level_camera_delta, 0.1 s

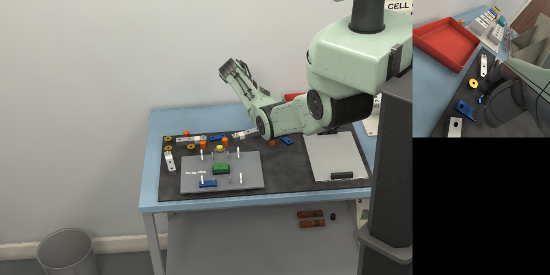R 132 1157 1694, 0 100 0, 100 0 -3, 15, tips 19 39 149, 31 73 150, 8 73 150, -13 49 80. Base. Camera 1222, -5 58 81, 100 8 0

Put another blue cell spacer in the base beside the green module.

R499512501501499500500t500500500m500500500r500500500 B500500500
